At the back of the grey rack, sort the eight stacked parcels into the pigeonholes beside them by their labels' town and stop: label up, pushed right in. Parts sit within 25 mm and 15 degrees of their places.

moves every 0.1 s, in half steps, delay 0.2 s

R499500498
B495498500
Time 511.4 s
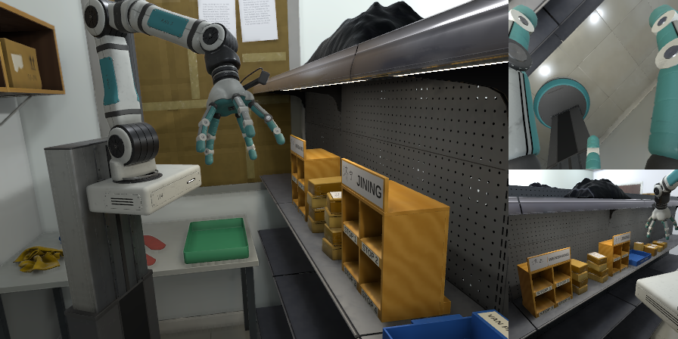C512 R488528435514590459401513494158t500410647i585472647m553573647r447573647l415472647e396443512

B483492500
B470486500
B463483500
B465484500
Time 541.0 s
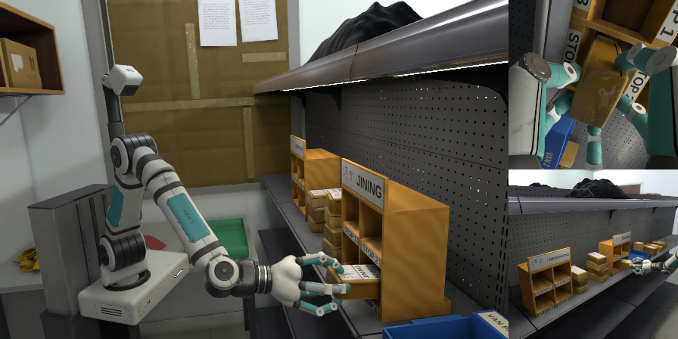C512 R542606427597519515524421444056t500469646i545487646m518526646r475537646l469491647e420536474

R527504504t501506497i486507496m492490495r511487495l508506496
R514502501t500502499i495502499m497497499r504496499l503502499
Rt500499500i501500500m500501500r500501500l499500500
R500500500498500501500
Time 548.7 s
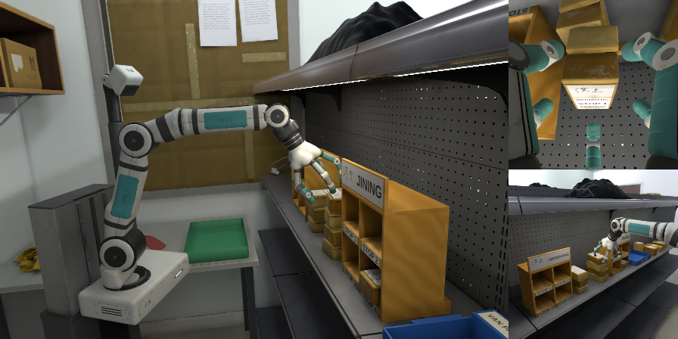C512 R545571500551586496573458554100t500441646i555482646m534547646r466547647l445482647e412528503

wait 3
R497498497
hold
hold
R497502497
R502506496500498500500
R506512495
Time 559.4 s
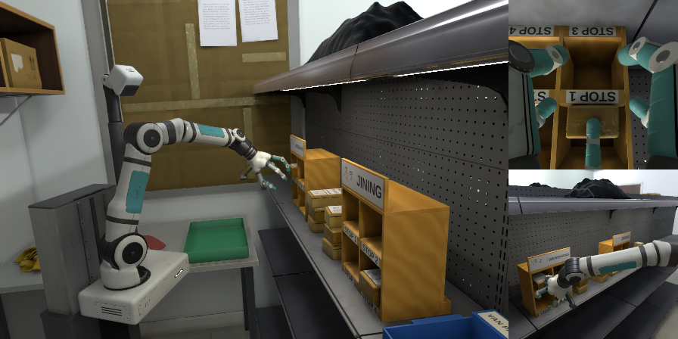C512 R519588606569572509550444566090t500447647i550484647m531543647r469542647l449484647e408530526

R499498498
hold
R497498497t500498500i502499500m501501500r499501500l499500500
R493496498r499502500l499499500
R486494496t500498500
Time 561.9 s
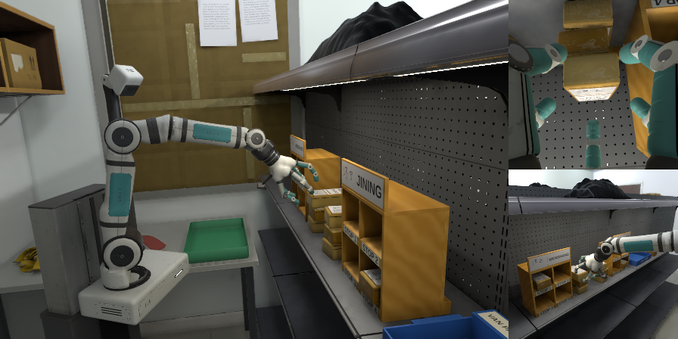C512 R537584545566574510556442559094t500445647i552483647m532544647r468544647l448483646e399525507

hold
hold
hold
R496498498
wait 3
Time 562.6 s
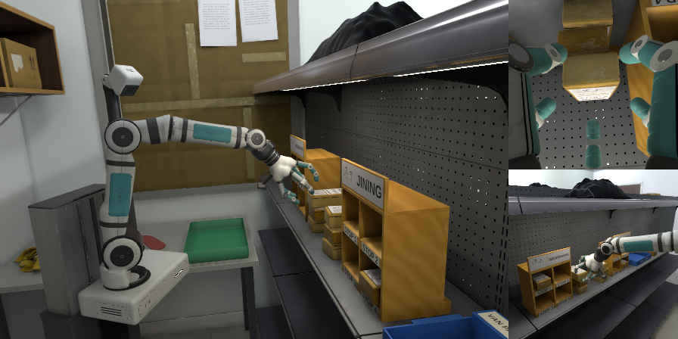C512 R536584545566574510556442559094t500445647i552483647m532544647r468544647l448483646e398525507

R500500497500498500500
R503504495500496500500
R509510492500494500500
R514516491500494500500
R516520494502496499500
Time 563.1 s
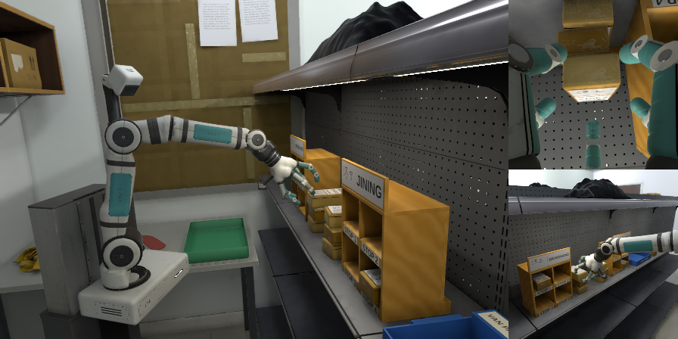C512 R538586545566574512554442561094t500445647i552483647m532544647r468544647l448483646e400525508

R518522500502496499500t500502500i498501500m499499500r501499500l502501500
R517522502t500505500i495502500m497496500r503496500l505502500
R517516502t500509500i492503500m495493500r505493500l508503500
R510512500t500510500i490503500m494491500r506491500l510503500
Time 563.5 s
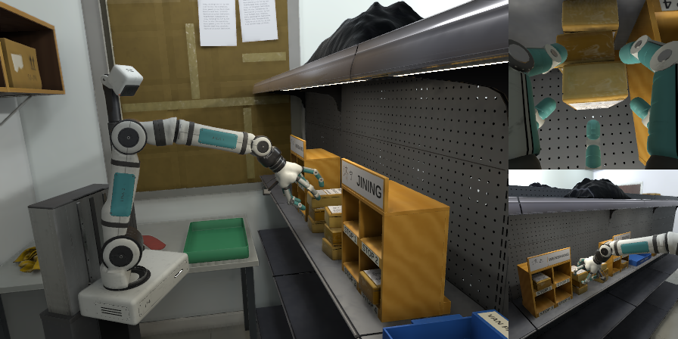C512 R542591545566574514553442562091t500447647i550484647m531543647r469543647l449484647e404526509

R504506499t500511500i489503500m493490500r507490500l511503500
Rt500511500i489503500m501501500r507490500l511503500
R499500498t500505500i495501500m499498500r503496500l502501500
Rt500501499i498501499m495494498r502498499l506502498
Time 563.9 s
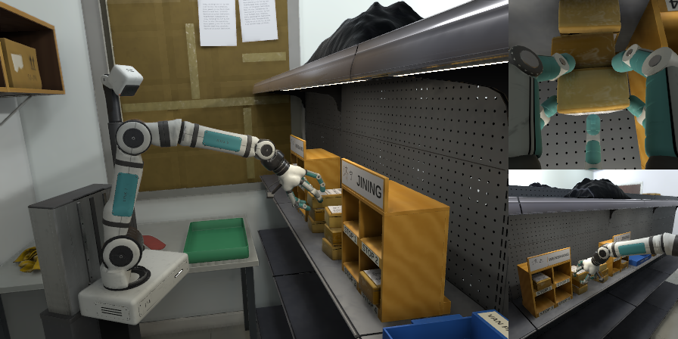C512 R544592545566574514552441562069t500462647i537488647m529539647r477533647l458486647e406527509

Rt500503497i494502497m490488496r504493496l511504496
Rt500507497i489504496m488484495r508489495l516506495
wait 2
R496496498i493504497l516506495
R493488498m488486495r506491497
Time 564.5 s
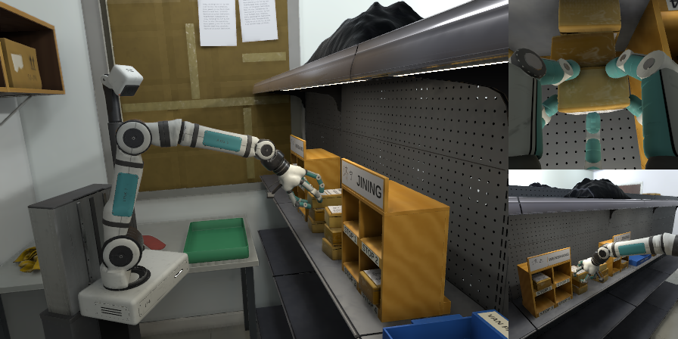C512 R544592545566574514552441562064t500464645i533488645m528536647r478531645l458485647e406527509

R486470496i494505497l516507495
R478452489500502500500i495505498m488487495
R463436476498504501500r506493498
R448432462498504504500i496505499
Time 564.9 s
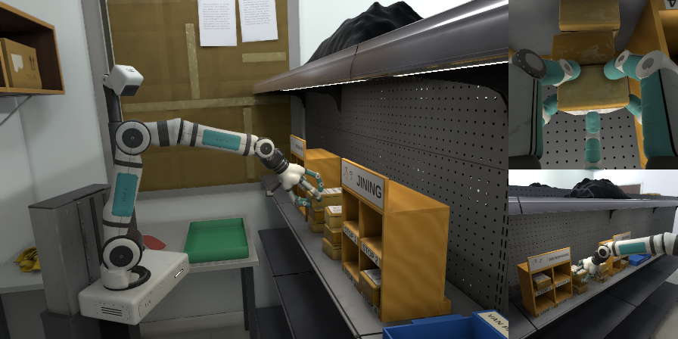C512 R542589545566574514553442562062t500465645i532488644m528535647r478529645l458484647e403526508

R431440451499504508500l516509495
R418454451498504510500
R411470470496502511500t500503499m487488495
R407484496496498511500l516509494
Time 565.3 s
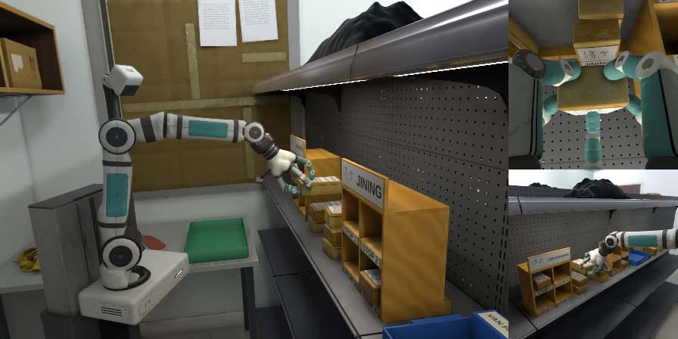C512 R528575535562578510558445561062t500465645i532488644m528535647r478529645l458484647e390525504

R413492533496494508500
R421496562497490505500i497505499l516510494
R433496586498488504500r506493497
R445496597500490500500m488487494
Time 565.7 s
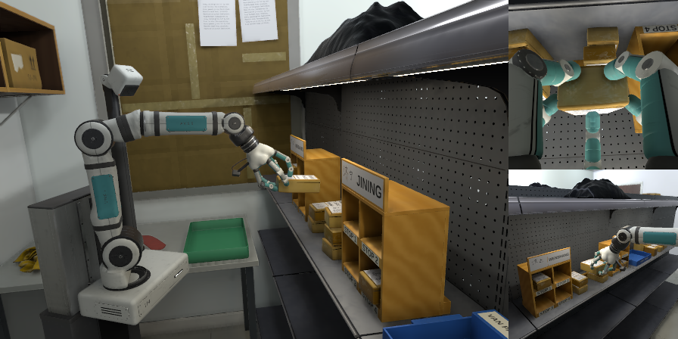C512 R509573541557581510558451564062t500465645i532488644m527536647r478529645l458484647e377525500

R459498601503494495500
R472500598507498489500m487487494
R489504587507502486500
R501508571507504484500
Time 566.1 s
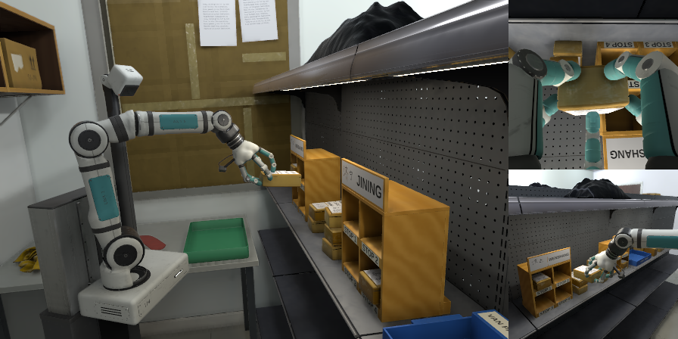C512 R501572560559580514554449567062t500465645i532488644m527536647r478530645l458485647e378525498

R508510551506504485500r506492497
R508508529504502489500t500502499i498505499
R507506515503502495500l516511493
R504502505
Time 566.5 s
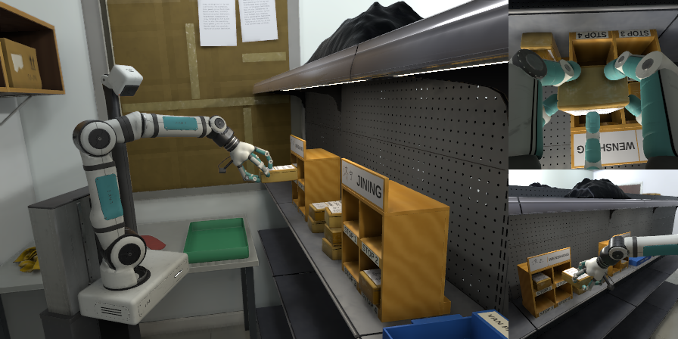C512 R501574574567573515550441563062t500465645i532488644m527536647r478530645l458484647e382525499

Rl515511494
R499498498
hold
hold
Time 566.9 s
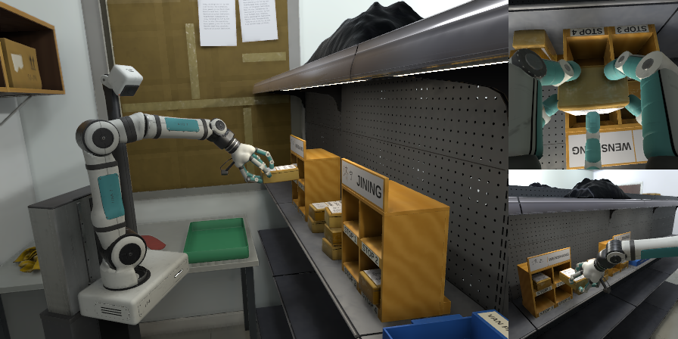C512 R502575576568572515550439562062t500465644i532488644m527536647r478530645l459485647e383525500

hold
Ri499505500
R499498496
R501498494
Rt500501500l516511494
hold
R499498498
hold
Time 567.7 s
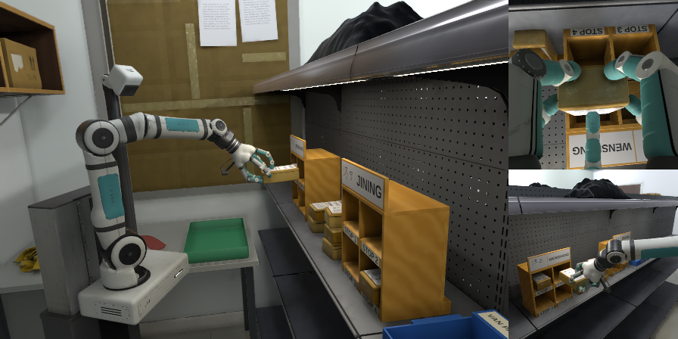C512 R503575576568572515550440562062t500465645i532488644m527536647r478529645l459485647e383525500

R502498499
R510498500498498501500l515512494
R525500503498496504500i500505500
R541504505
R552506507500498500500
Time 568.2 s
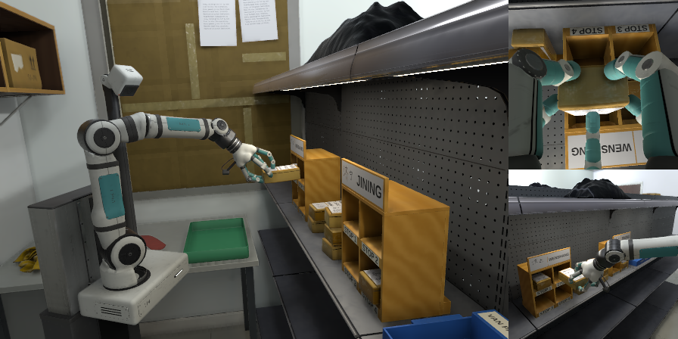C512 R505575576567573515550441563062t500465645i532488644m527536647r478529645l459485647e385525502

R559506506i500506500
R559504506500498497500
R555506504r506491498l516512494
R547506503500500497500
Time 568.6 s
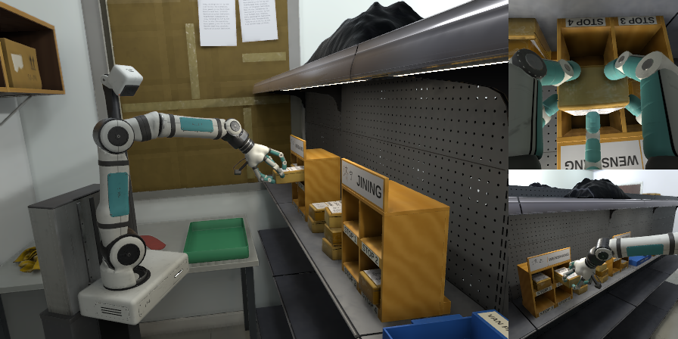C512 R518577578566573516549441564062t500465645i532489645m527536647r478530645l459485647e394525508

R538506502
R524506501i500503500m493493497r503496499l508506497
R513504500t500501500i499500500m500499500r500500499l500500499
R504500499t500499500i501500500m500501500l499500500
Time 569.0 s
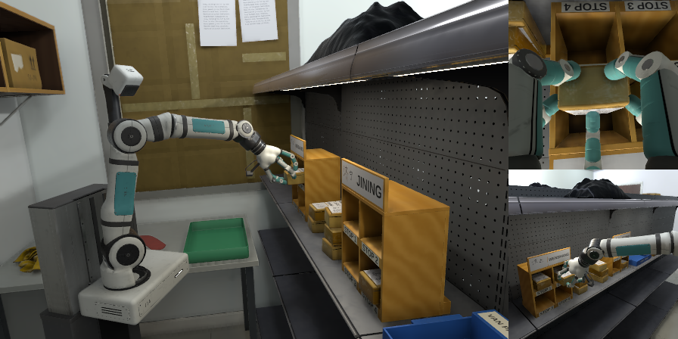C512 R527579579567573516549441564062t500465645i532489645m528536647r478530645l459485647e400526512

Rr499501500
Rt500498500i502499500m500501500l500501500
Rt500498500r499502501l499500500
R493498498t500494501i505498501m503504500r496505501l496499500
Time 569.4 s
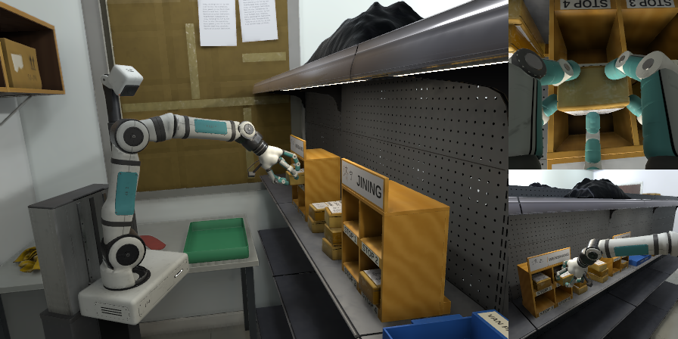C512 R528579579567572516549441564066t500464645i533488645m529538647r477530645l456484647e401526513

R485498497499502498500t500489501i512497501m504507499r493509501l492498500
R471496496496504498500t500486502i515496502m505508500r493510501l491498500
R454494494492504496500t500489501i512497501m502505500r495508501l494500500
R441498491490504498500m500501500l498501500
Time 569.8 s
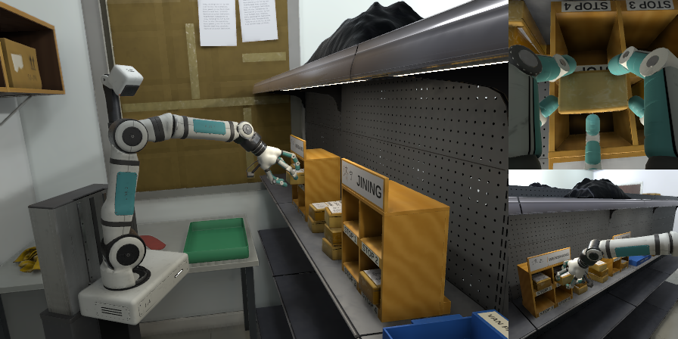C512 R525579579568572514549441564083t500453646i543485646m532544647r472538646l450482647e399526512

R434502489494504499500i503499500m499499500l501501500
R443514490497502500500i502500500m498498500l502501500
R459530495
R485538497
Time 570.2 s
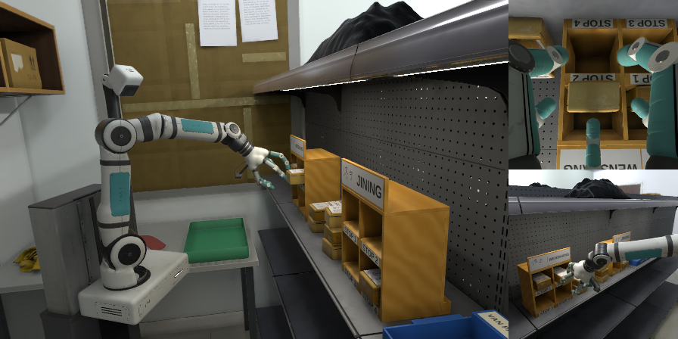C512 R512580577569571509550443566091t500448646i549484646m532545647r469542647l448483647e391525507

R507536499
R527526501
R538512502
R542502504
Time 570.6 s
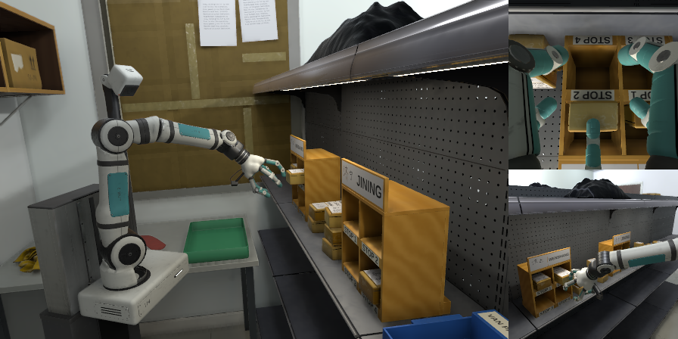C512 R513588577569572509550444566090t500448646i550484646m531544647r469542647l449484647e392525508

R542498504
R534498501r499501500
R523498499
R512496498
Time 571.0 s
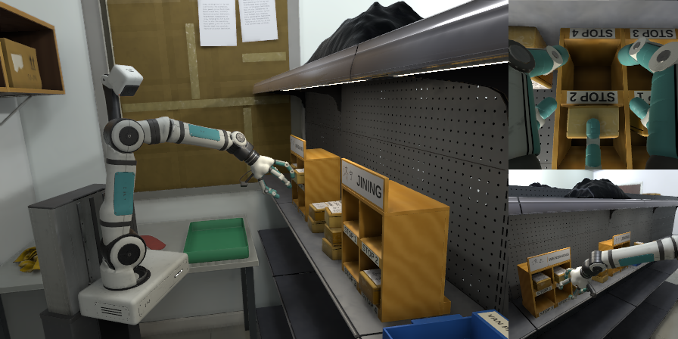C512 R522588579569572509550444566090t500448646i550484646m531544647r469542647l449484647e398526512

hold
hold
hold
hold
R493496498t500498500i502499500m501501500r499502500l499500500
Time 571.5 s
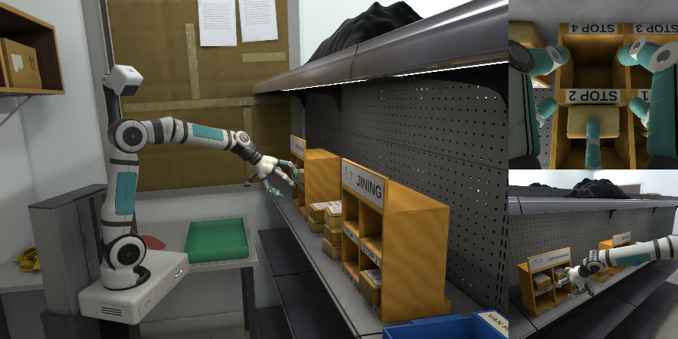C512 R523588579569572509550444566090t500448646i550484646m531544647r469543647l449484647e399526513

R485494497t500494500i505498500m503503500r497504500l496498500
R474492490498502501500t500495500
R467494478r498503500
R473496458498504507500
R488500435497508513500
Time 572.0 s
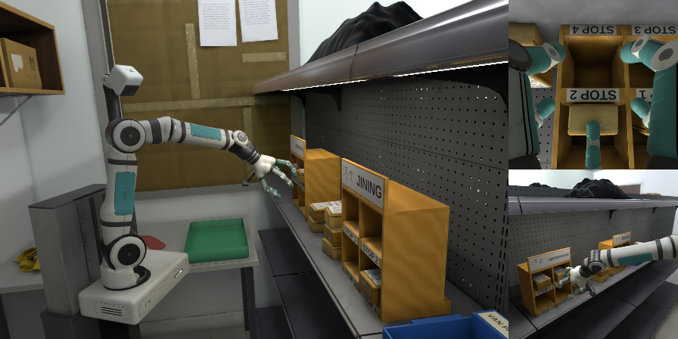C512 R520588577569572508551444566098t500443646i554482646m534546647r467546647l446482647e396525510

R513502415496506517500
R535504404495502519500
R554506402495498519500
R565512406496496517500
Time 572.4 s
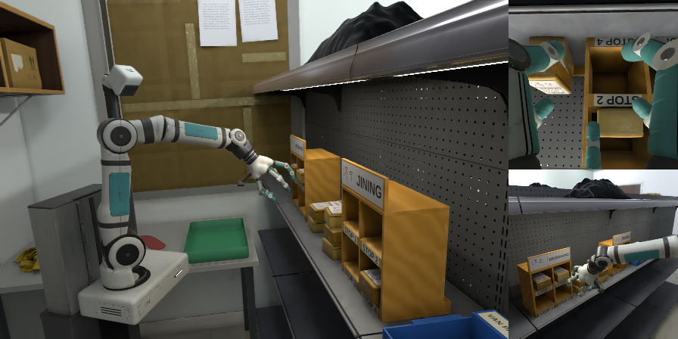C512 R519588562562578504558451565100t500442646i555482646m534546647r466547647l446482647e395525508

R564514424499494511500
R558516445501492507500
R548514471503494503500
R536510491503496500500
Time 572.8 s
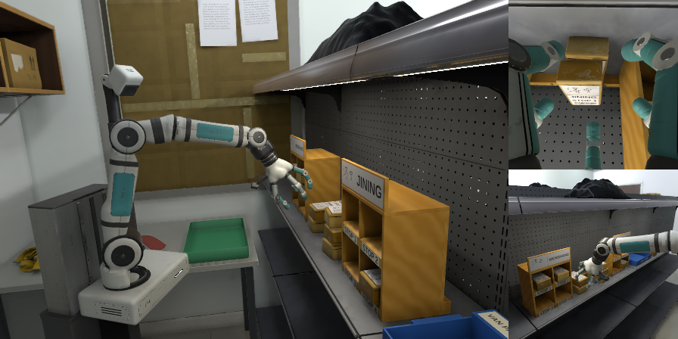C512 R533591545552585505561459568100t500442646i555482646m534546647r466547647l446482647e405526509

R521506501
R510502502502500499500
hold
hold
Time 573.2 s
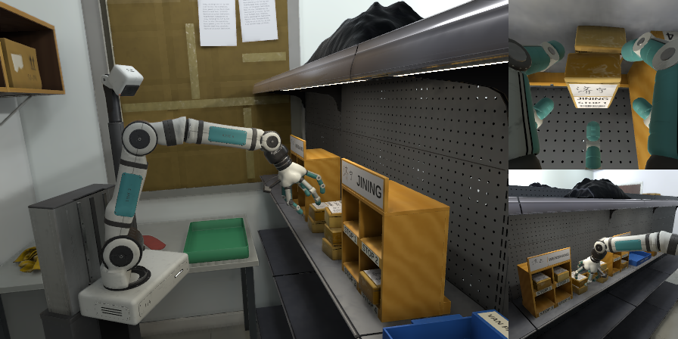C512 R540594543551586508559458569100t500442646i555482646m534546647r466547647l446482647e410528510

R496498498500500500500
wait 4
R496496498
hold
hold
R497498500
